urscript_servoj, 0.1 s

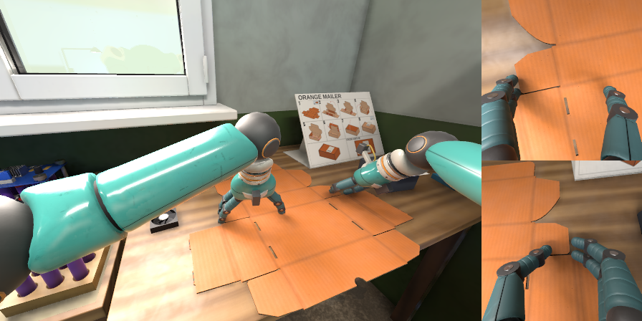R joints 53 18 0 55 38 -56 61, 703 -198 24, 57 34 -74, 48 -88 -3, 30, tips 0 -24 145, 12 23 147, -12 23 147. L joints 53 11 -35 80 13 -90 150, 560 48 22, 38 5 -92, 24 -97 4, 126, tips 0 75 145, 12 -74 147, -12 -74 147. Torso joints 458. Base. Head 9 24. Camera 198 15 318, 90 15 -40, 16 -99 0
servoj([0.9271, 0.3174, -0.0065, 0.9575, 0.6701, -0.9714, 1.0651]) # right
rq_move(195) # right
set_thumb([0.000, -0.024, 0.145]) # right
set_index([0.012, 0.023, 0.147]) # right
set_middle([-0.012, 0.023, 0.147]) # right
servoj([0.9295, 0.1969, -0.6042, 1.3921, 0.2253, -1.5701, 2.6148]) # left
rq_move(0) # left
set_thumb([0.000, 0.075, 0.145]) # left
set_index([0.012, -0.074, 0.147]) # left
set_middle([-0.012, -0.074, 0.147]) # left
set_torso([0.458])
set_base([0.000, 0.000, 0.0000])
set_head([0.1633, 0.4127])

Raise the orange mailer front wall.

servoj([0.8973, 0.3336, 0.0025, 0.9979, 0.6830, -0.9916, 1.0594]) # right
set_thumb([0.000, -0.024, 0.146]) # right
set_middle([-0.012, 0.024, 0.147]) # right
servoj([0.9290, 0.1755, -0.6132, 1.3913, 0.2114, -1.5761, 2.6300]) # left
set_middle([-0.012, -0.071, 0.148]) # left
